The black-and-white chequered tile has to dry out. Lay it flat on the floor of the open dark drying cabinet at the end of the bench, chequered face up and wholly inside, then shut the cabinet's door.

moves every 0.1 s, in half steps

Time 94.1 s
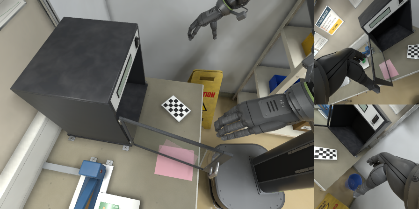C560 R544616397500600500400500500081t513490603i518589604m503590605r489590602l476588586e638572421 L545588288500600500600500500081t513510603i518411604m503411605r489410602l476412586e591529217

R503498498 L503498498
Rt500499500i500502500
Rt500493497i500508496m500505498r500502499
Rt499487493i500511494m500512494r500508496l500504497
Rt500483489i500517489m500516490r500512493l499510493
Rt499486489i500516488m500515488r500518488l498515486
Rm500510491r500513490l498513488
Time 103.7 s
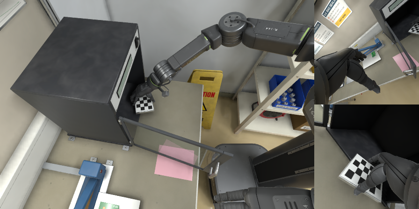C560 R479671355499600496401499490081t513494605i518589604m504589605r490589602l476582589e567604390 L539588251500600500600500500081t513510603i518411604m503411605r489410602l476412586e603545186

R423496509501542502500
R431498507501540502500
R445504505501534502500
R457512506501524502500
R472518503502514503500
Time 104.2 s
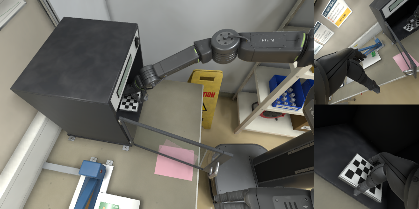C560 R464672356499600496401499517081t513494605i518589604m504589605r490589602l476582589e559607370 L539588251500600500600500500081t513510603i518411604m503411605r489410602l476412586e603545186

R485520503
R494512502501502502500
hold
hold
hold
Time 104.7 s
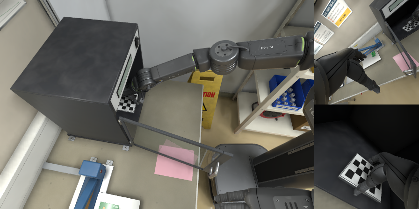C560 R461675357498600497402499519081t513494605i518589604m504588605r490589603l476582589e557610362 L539588251500600500600500500081t513510603i518411604m503411605r489410602l476412586e603545186

hold
R506500501t500516503i500490503m500495501r500498500
Rt500501500i500499500m500499500r500500501
Rt500499500i500501500m500501500r500501500l500501500
Ri500502499m500502499r500502499l500502499
Rt500501500i500503498m500503498r500503498
Rt500499500i500504498m500504499r500504498l500503498
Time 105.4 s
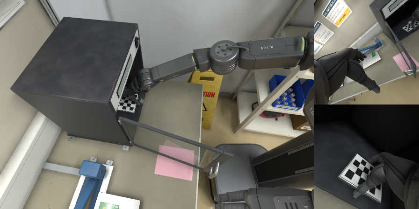C560 R461675357498600497402498520081t513490604i518590604m504590605r490591602l476583589e557610362 L539588251500600500600500500081t513510603i518411604m503411605r489410602l476412586e603545186

Rt500492496i500509495m500506497r500506496l500510494
R504498499t500490495i500508494m500504498r500504498
Rt500494496i500508494
Rt500499499i500501499
Ri500498501l500502498
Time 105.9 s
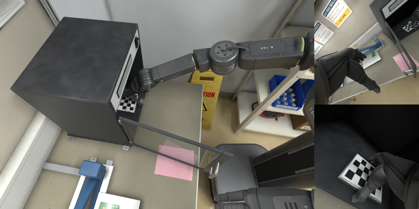C560 R461675357498600497402498519081t513482599i518598599m503596602r490596599l476592583e557610362 L539588251500600500600500500081t513510603i518411604m503411605r489410602l476412586e603545186

hold
hold
Rl499503498
R506496501l499503498
R506494501
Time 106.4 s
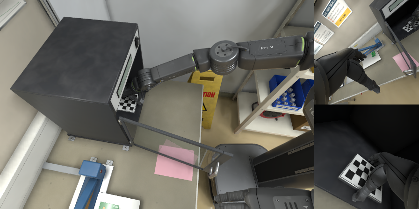C560 R461675357498600497402498520081t513483600i518595600m503596602r490596599l476594581e557610362 L539588251500600500600500500081t513510603i518411604m503411605r489410602l476412586e603545186

R507484500
R515468497l501500500
R530450486499496498500
R547432466499492496500
R560420447501486492500
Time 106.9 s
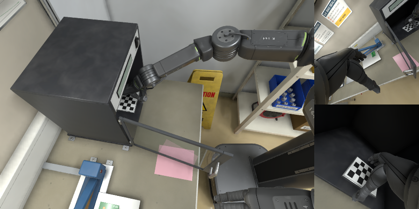C560 R466666353499600497401499517081t513483600i518595600m503596602r490596599l477594581e559604373 L539588251500600500600500500081t513510603i518411604m503411605r489410602l476412586e603545186

R564412435500484490500
R565408429502482489500
R564406427499482488500
R564406427499482488500
R563406430500482490500
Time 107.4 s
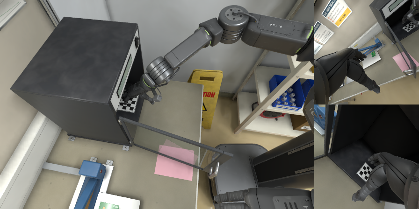C560 R480646338506600498400506504081t513483600i518595600m503596602r490596599l477594581e561592382 L539588251500600500600500500081t513510603i518411604m503411605r489410602l476412586e603545186

R563406430502482489500
R563404430502482489500
R562404429500482490500
R564404427500482490500e499436481
R562404429500484490500e502416472
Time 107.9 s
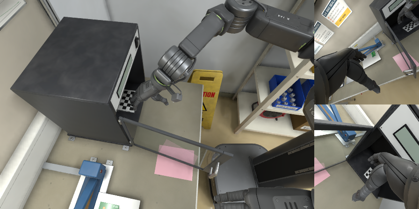C560 R493626322513599500401513491081t513483600i518595600m503596602r490596599l477594581e562581381 L539588251500600500600500500081t513510603i518411604m503411605r489410602l476412586e603545186

R562404429503484490500e508398463
R562406426503484490500e510402456
R561408424502482489500e513406449
R565418419501482487500e514412441
R565430412502482486500e514420431
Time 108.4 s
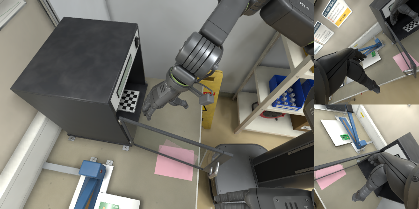C560 R506607306520598504404521479081t513483600i518595600m503596602r490596599l477594581e564559372 L539588251500600500600500500081t513510603i518411604m503411605r489410602l476412586e603545186

R566454406503482483500e510438421
R566482403503482480500e507454417
R561504414503484480500e499476427
R549514435504488485500e495494445
R534514461502492489500e493504466
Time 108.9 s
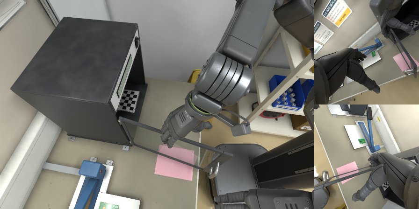C560 R519604287532594510411533469081t513483600i518595600m503596602r490596599l477594581e565549356 L539588251500600500600500500081t513510603i518411604m503411605r489410602l476412586e603545186

R517510483
hold
hold
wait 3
R502498503
R503498505
